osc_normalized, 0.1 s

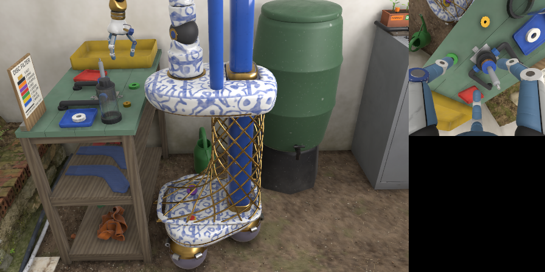R 357 -127 1008, 13 4 -99, 95 27 13, 86, tips 0 -55 147, 42 25 147, -43 25 147. Base. Camera -33 1415 1528, 2 -85 -53, -100 0 -3

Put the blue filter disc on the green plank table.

[0.042, 0.003, -0.129, 0.004, -0.046, -0.126, -0.12, 0.000, -0.018, 0.000, -0.005, -0.006, 0.000, 0.008, -0.006, 0.000, 0.000, 0.000, 0.000]
